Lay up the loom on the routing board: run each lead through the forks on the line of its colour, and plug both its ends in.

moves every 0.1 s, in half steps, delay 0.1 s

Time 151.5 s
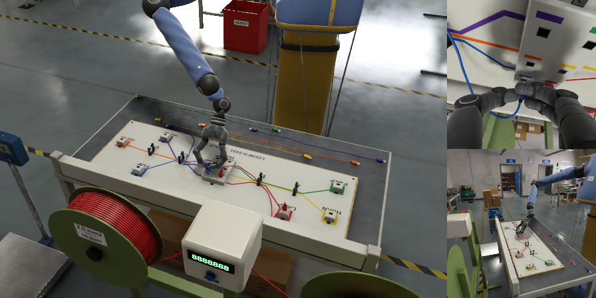C540 R489775550477576440596509474000t500486661i515498656m485516663e438651673

hold
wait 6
R503498500
R500500497501498502500
R500502497
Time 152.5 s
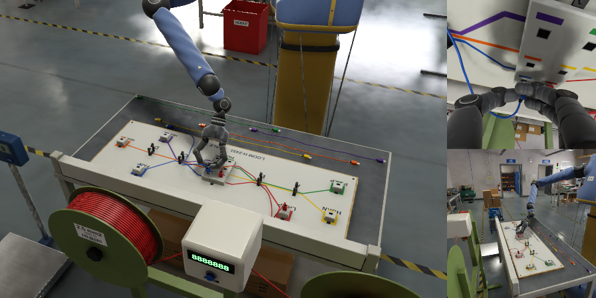C540 R489775550477576440596509474000t500486661i515498656m485516663e438651672

R500502497
R501496502
hold
hold
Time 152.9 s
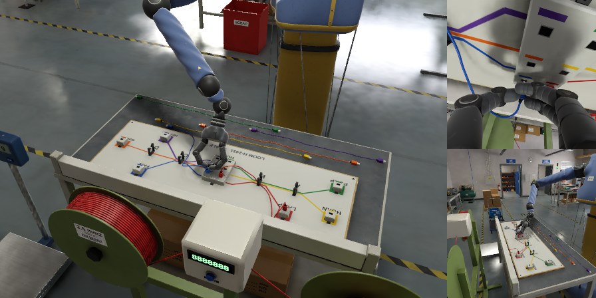C540 R489775549477577440596510475000t500486661i515498656m485516663e439651672

hold
hold
hold
R500498500498500501500
R496500501
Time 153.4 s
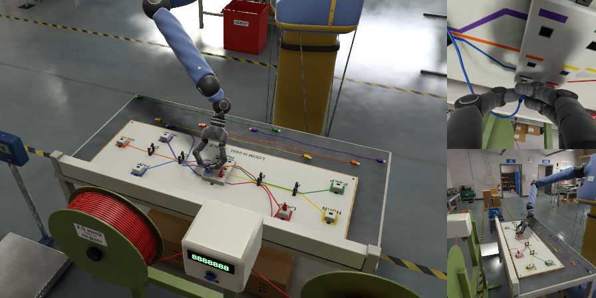C540 R489775549477577440596510475000t500486661i515498656m485516663e439651672

R494500499
R494500499498502501500
R501500502495504511500
R505502504494506519500
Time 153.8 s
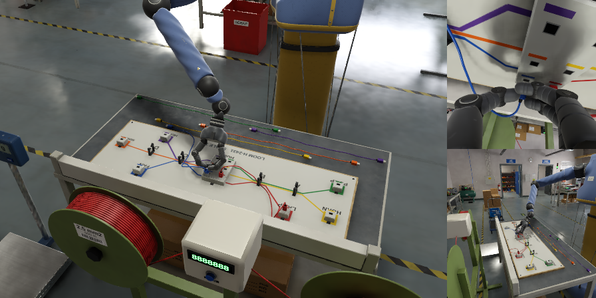C540 R487775549475575439596511474000t500486661i515498656m485516663e439651672

R509502506493500517500
R507502507493490515500
R505502506495484514500
R505502504495486514500
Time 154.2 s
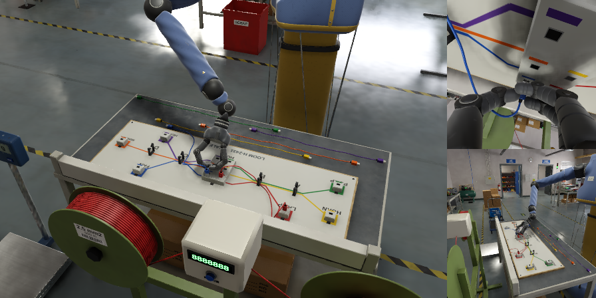C540 R488776549468569435595522476000t500486661i515498656m485516663e440653670

R508504504491500511500
R511506505490512510500
R509506506493506507500
R505506504495494504500e503494488
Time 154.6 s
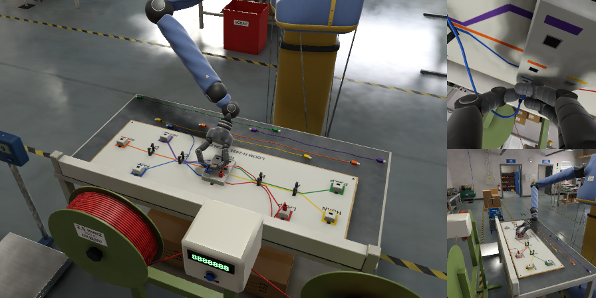C540 R489776550462562431593528474000t500486661i515498656m485515662e441655668

hold
hold
hold
R500500500509486499500
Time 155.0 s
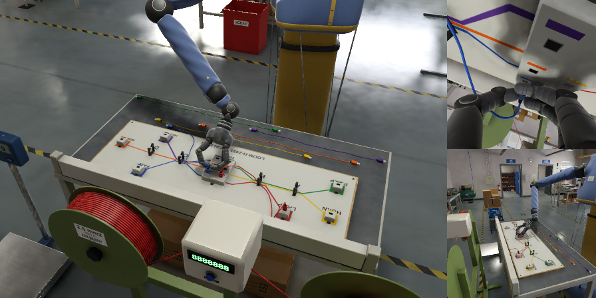C540 R489776550464561429593528476000t500486661i515498656m485515662e442653666

R499498498518478494500
R497498500516492491500t500521485i500494495
R498498501509508491500
R498498501506516491500
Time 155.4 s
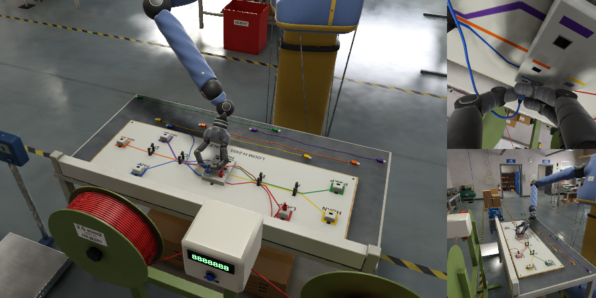C540 R489776549471568432596525485000t500485662i515497656m485515661e439650669

R500498500504518492500m500475485
R505500504501522502500
R509500506497524512500e526528464
R512500506495510516500e520510463
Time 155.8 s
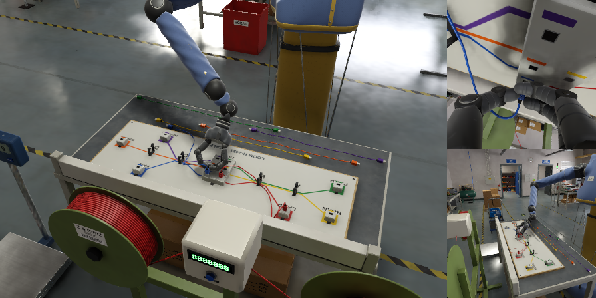C540 R489776550463569438593524471000t500485662i515497656m485515661e441653668

R510500503493494515500
R507500503492486513500
R505500504493482510500
R502500503494476502500t500523483m500477486
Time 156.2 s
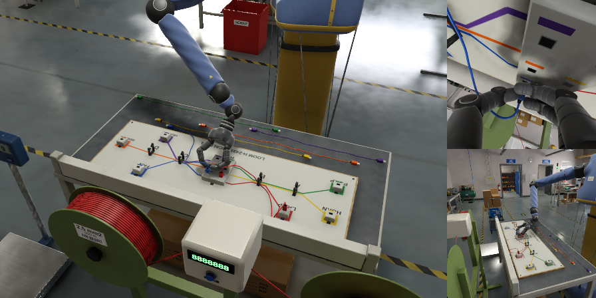C540 R490776550460562433591531473000t500485663i515497656m485514661e443652662

R500500500494476495500e486480518
R498500501496494495500e492512526
R500500503499514498500
R502500503498516501500
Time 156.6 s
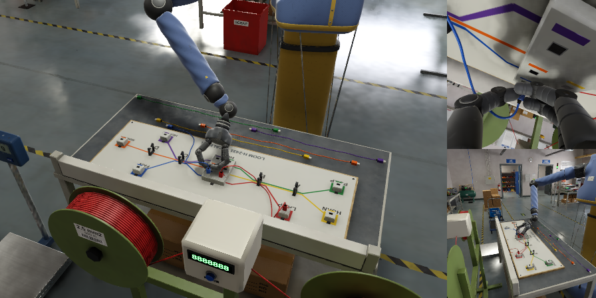C540 R490776550467561428594528480000t500485663i515497656m485514660e441649664

hold
hold
Rt500523482m500477488
hold
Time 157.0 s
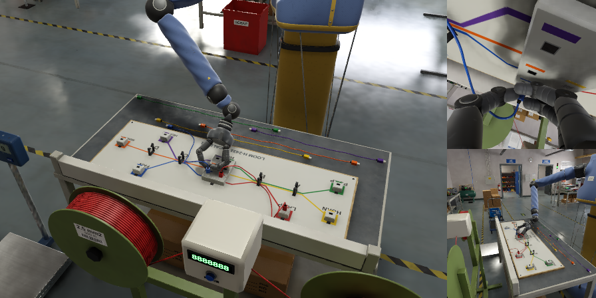C540 R490777550463560430593528475000t500485663i515497656m485514660e442651663

R502498503508500497500
R504498505517500493500
R505498506521500492500
R503498508523500491500
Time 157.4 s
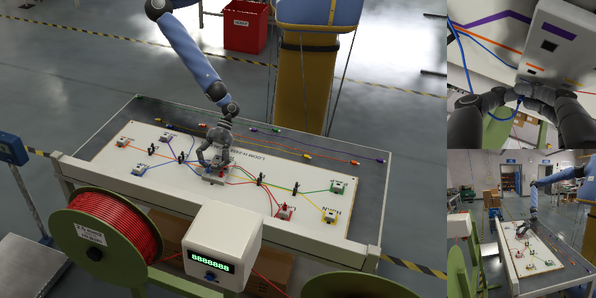C540 R490777551465567434594527477000t500485663i515497656m485514660e441652665

R501500502525500490500
R499500498525500490500
R499502498523500491500t500523481m500478489
R499504498520498493500
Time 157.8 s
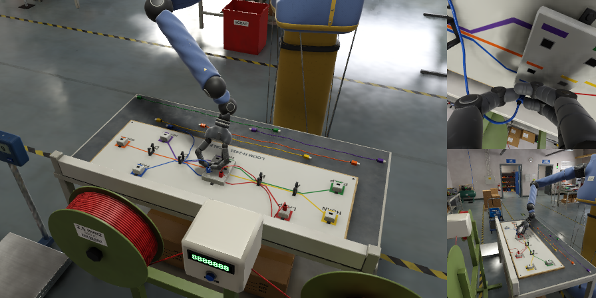C540 R490777551470579446596523482000t500485662i515497656m485514661e441652666

R499508498509500496500
R500512500498506497500
R500512500500504500500
R500512500506494505500
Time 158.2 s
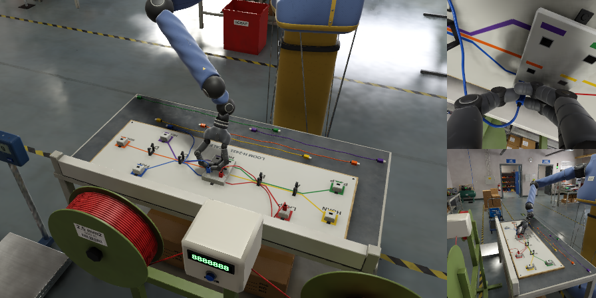C540 R490777551472582450596521481000t500486662i515497656m485515661e442652665

R500514497506494505500
R499514498501502502500
R499512498
R499510498500502500500
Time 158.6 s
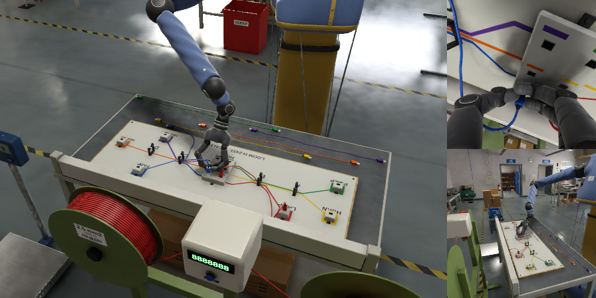C540 R490779551472582451596522483000t500486662i515497656m485515662e442652664

Re504500492
hold
hold
hold
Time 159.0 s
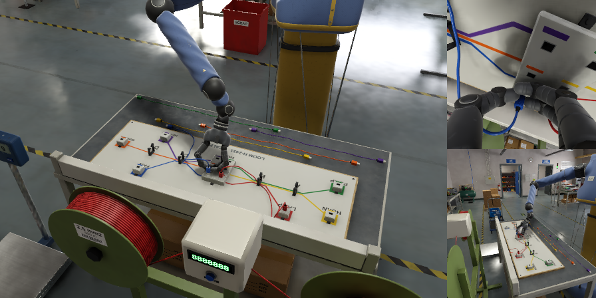C540 R490780551473582451596522483000t500486661i515497656m485515662e443652664

R502504499499496498500
R502504499498494497500
R502506499501504502500
R503506498504514509500
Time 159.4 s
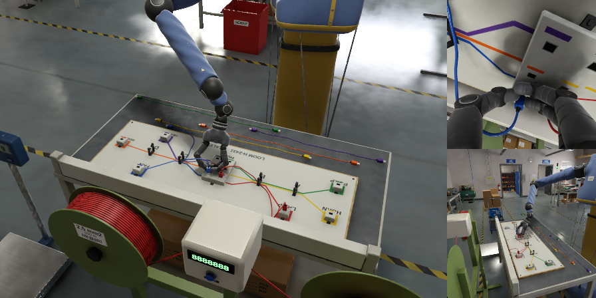C540 R490780551475582449597520485000t500486661i515497656m485516662e442651665

R504508499502504506500
R503510500500492500500i500496497
R498510501t500522484i500495496
R500512500500502500500
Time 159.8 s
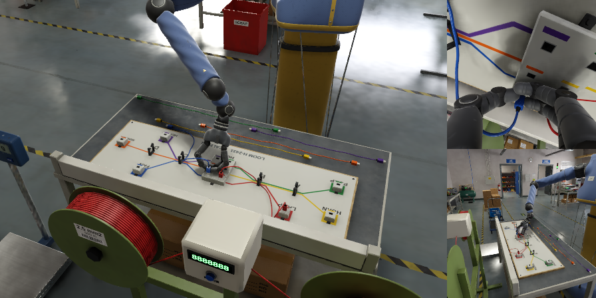C540 R490780551473582450596522484000t500486661i515497655m485515662e443652664

hold
hold
R503502500t500521485i500496497m500478489
R503496500498500501500t500515490i500498498m500484493
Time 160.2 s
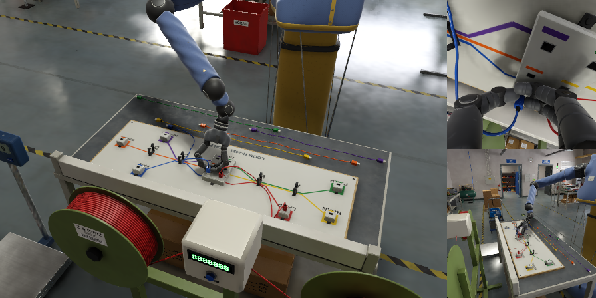C540 R490780551473582450596522483000t500486661i515496655m485515662e443652664

R503496500t500505497i500499499m500494498
Rt500499500i500501500m500500499
R503496500t500498500i500502500m500502500
Rt500496500i500503500m500504500
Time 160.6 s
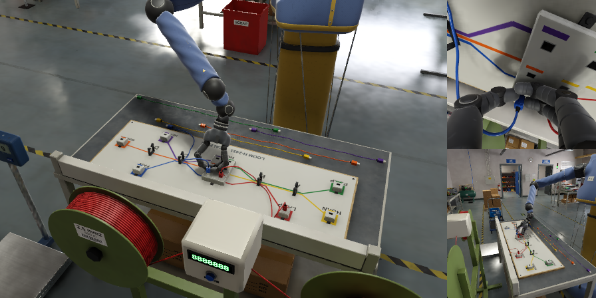C540 R490780551472582450596522483000t500485661i515497656m485515662e442652664

Rt500495500i500505500m500505500
Rt500491499i500515501m500512499
Rt500494498i500520503m500512499
Rt500497498i500524504m500511498
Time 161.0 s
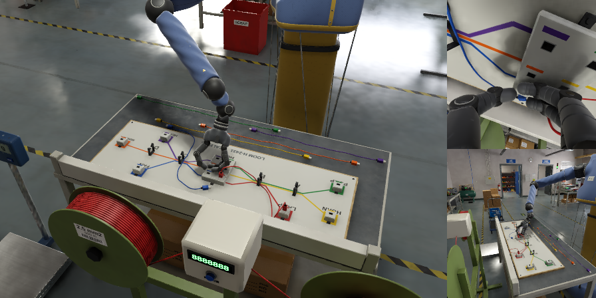C540 R490779551472582450596522483012t500478661i515505655m485522661e442652664

Ri500524504m500504499
Rt500501499i500521504m500500499
Ri500516504m500497500
R501500502
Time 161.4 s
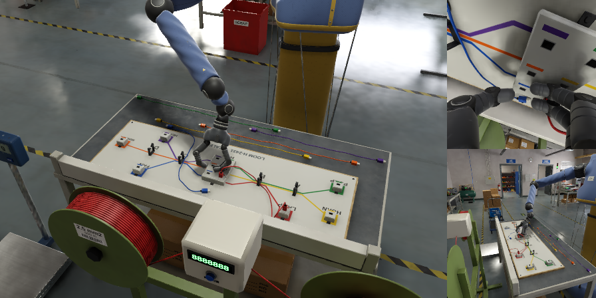C540 R490779551473582450596521483027t500477659i515524657m485528660e442652664

R501488502i500510506m500497501
R498476501i500507506m500496501e496488501
R498470501i500502504m500495500e494484502
R501468502i500491499
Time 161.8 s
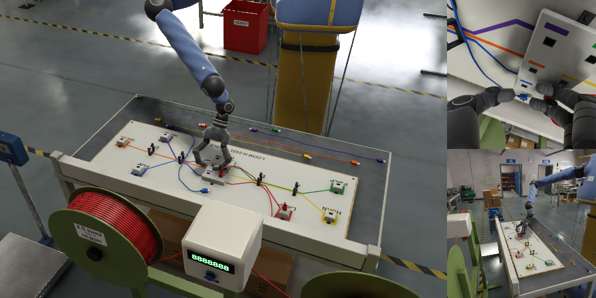C540 R489776551473582450596522483029t500477659i515534663m485524660e442651665

Ri500488498
R501492502i500489497
hold
Rt500502500i500494499m500495500
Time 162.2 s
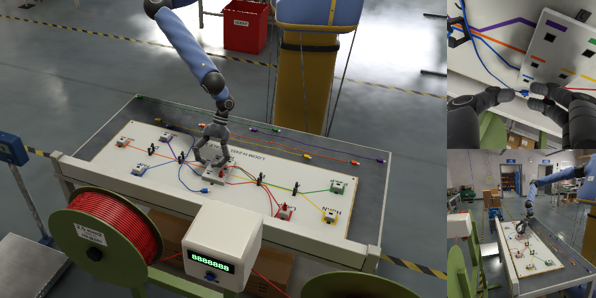C540 R489773551472582450596522483022t500477659i515523661m485521660e441649665

Rt500503500i500494500
Ri500495500m500495500
Rt500504500i500495500m500495500
Rt500504500i500495500m500495500
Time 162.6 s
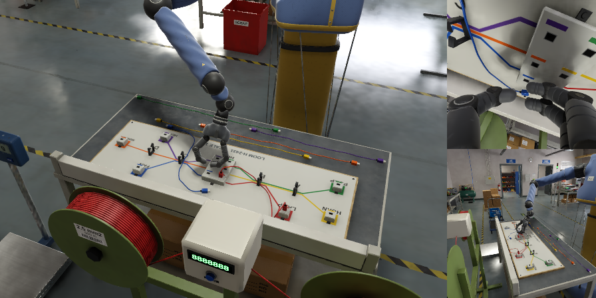C540 R489773551472582450596522483014t500480659i515517660m485516660e441649665

Rt500504500i500495500m500495500
Rt500504500i500495500m500495500
Rt500504500i500495500m500495500
Rt500504500i500495500m500495500
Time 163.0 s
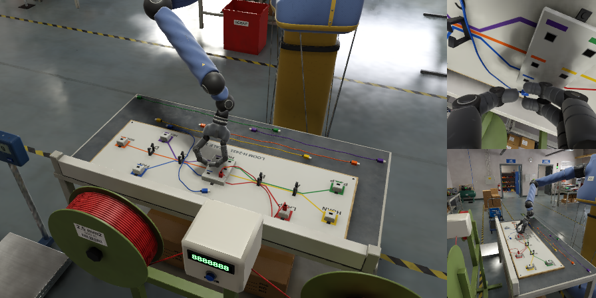C540 R489773551472582450596522483004t500485659i515511660m485511660e441649665

Rt500505500
Rt500505500
Rt500501499i500499499
Rt500502498i500497499m500498499
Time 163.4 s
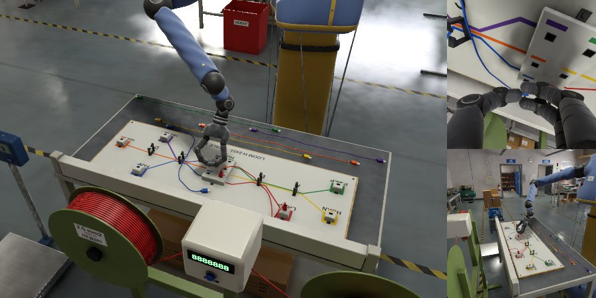C540 R489773551472582450596522483000t500490659i515507660m485507660e441649665

Rt500503497i500496498m500496498
Rt500505497i500495498m500496498
R504500502t500506496i500495497m500495497
R504502502502500499500t500503499i500498499m500498499
R502506503t500499501i500501501m500501501
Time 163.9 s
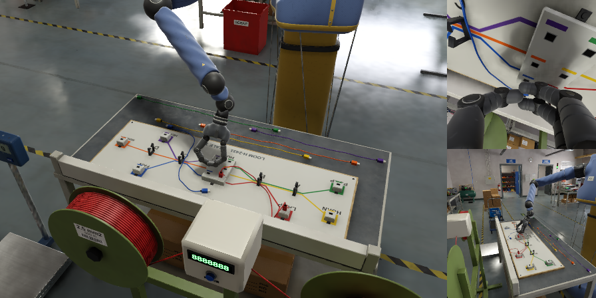C540 R489773551472582450596522483000t500492657i515504659m485505659e441649665

R501506502i500501501m500501501
R501506502
R502504503
R504504502
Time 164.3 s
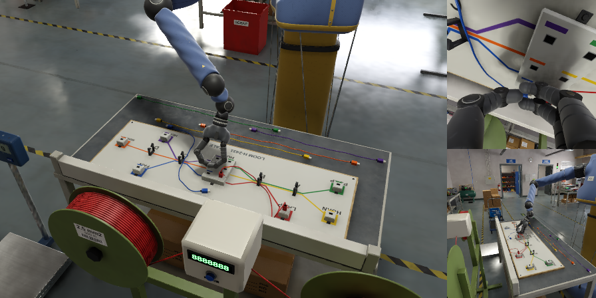C540 R489775551473583451596521483000t500491658i515505660m485505660e441650665

R503504500
R503504500
R501502502
R501502502
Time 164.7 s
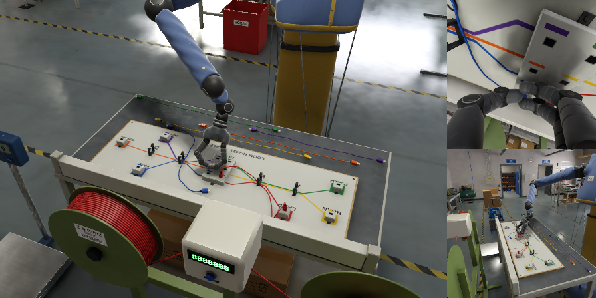C540 R489777551473583451596521483000t500491658i515505660m485505660e442651664

R502504503
R504504502
R503504500
R501502502
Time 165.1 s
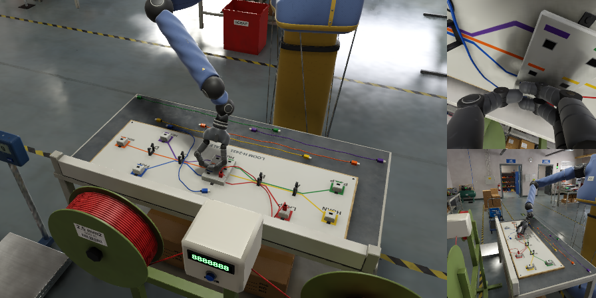C540 R489778551473583451596521483000t500491658i515505660m485505660e442651664

hold
hold
hold
hold
R502498499
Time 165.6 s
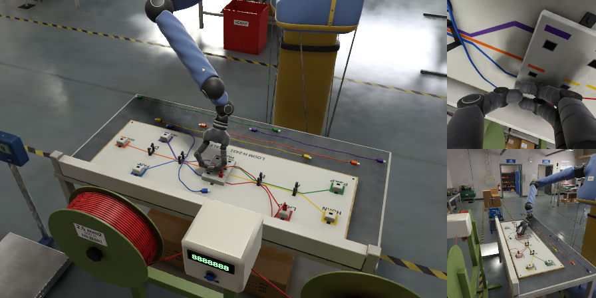C540 R489779551473583451596521483000t500491658i515505660m485505660e442652664

R504498499
R506500501
R504502505
R502502506
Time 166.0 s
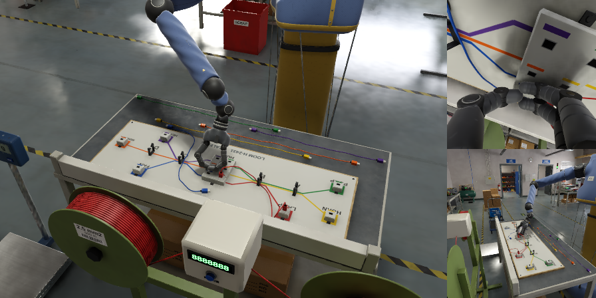C540 R490779551473583451596521483000t500491658i515504659m485505660e442652664

R499504506
Ri500501500
R498506501
R500508500
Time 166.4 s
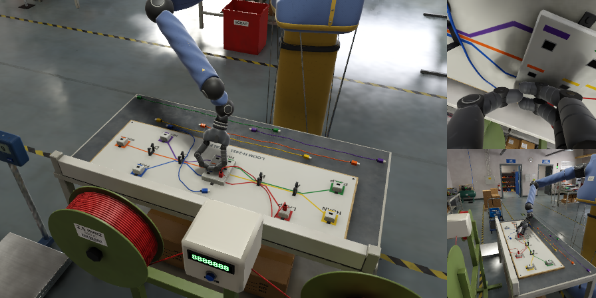C540 R489779551473583451596521483000t500491658i515505659m485505660e442652664

R501508502
hold
hold
R501502504t500499500i500503501m500502500
R500494503i500504502m500503500
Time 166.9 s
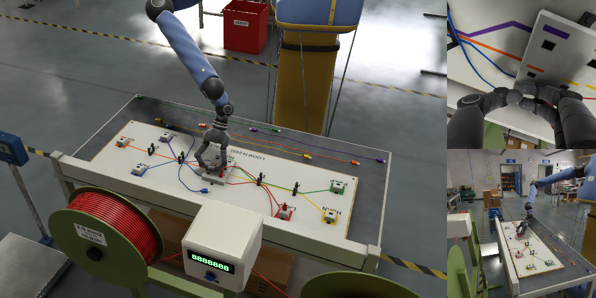C540 R489779551474583451596520483000t500491658i515504658m485505660e442652664

R500478503498502501500t500489501i500513502m500513501e497490500
R498460504500506497500t500480501i500521501m500520500e492482503
R495442506504510492500t500479502i500520500m500520500e489474505
R490432507506514488500i500516500m500515500
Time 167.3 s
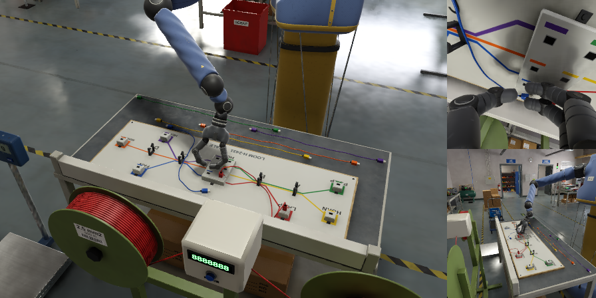C540 R488774552474584452596519480019t500478659i515519660m485519660e441650665

R484426509508518484500
R481426509510520480500
R481434509510520480500t500500499
R486442508510518483500
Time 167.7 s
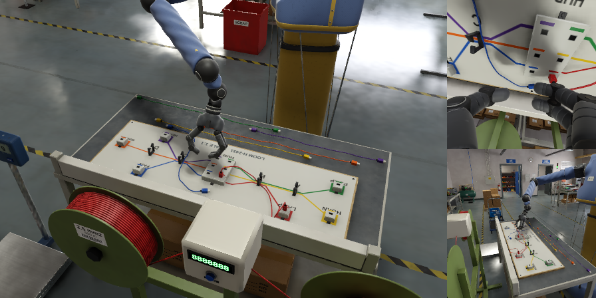C540 R485760554479589460595508468040t500467660i515530660m485530660e438643668

R491456504508514487500
R495472504504508492500
R500484503503504498500
hold
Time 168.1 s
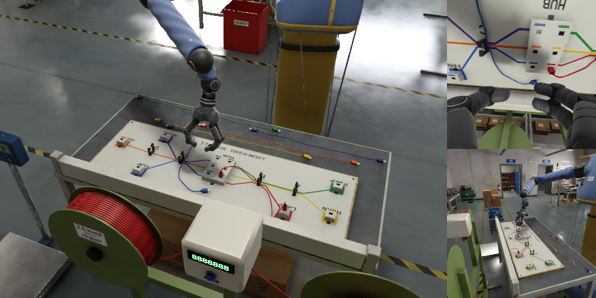C540 R483752555484592465592501461040t500468659i515531660m485530660e436639670

hold
hold
hold
R503498498502504496500t500506500i500495500m500495500
R503502493506508491500e507500485
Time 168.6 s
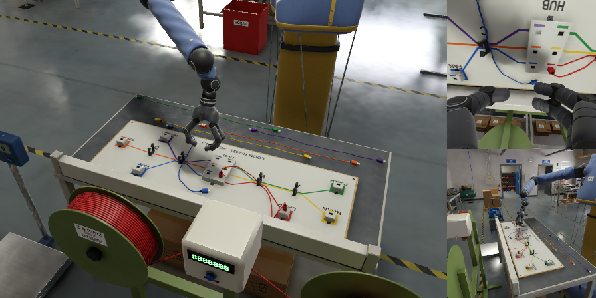C540 R483752555484592466592502461040t500468659i515531660m485530660e436639669

R504506485511514485500i500495500m500495500
R502508479515520479500t500500499i500499499m500499499
R506512474520526473500t500503497i500496498m500496498
R504514472522530469500t500498500i500499500m500499500
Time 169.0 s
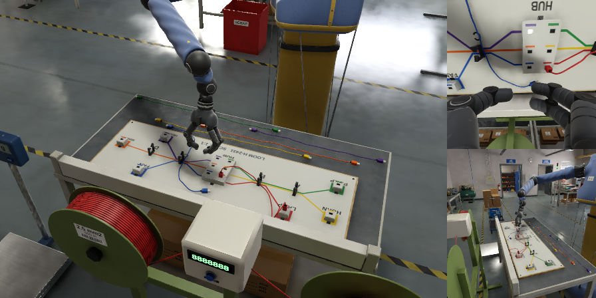C540 R483754551491596474587495451030t500474659i515526660m485525660e439639664

R506516471523532466500t500504498i500495499m500495499
R505516469523532466500t500500501i500500501m500500501
R505516469524530468500t500504499i500497499m500497499
R506516471524530468500t500499501i500501501m500502501e546520437
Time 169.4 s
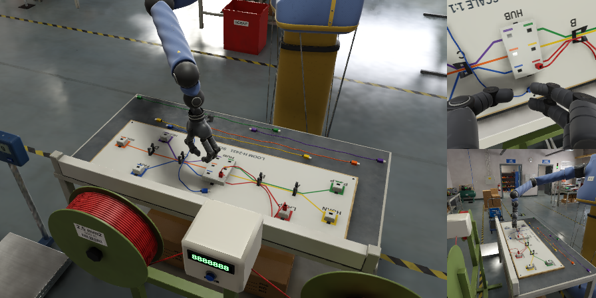C540 R484758545511599490571485431025t500475657i515523659m485522659e445644654

R506516471523532466500t500499501i500501501e548510433
R503516470521532468500e553508427
R503518470522530469500e566510420
R506522474522530469500e576512410
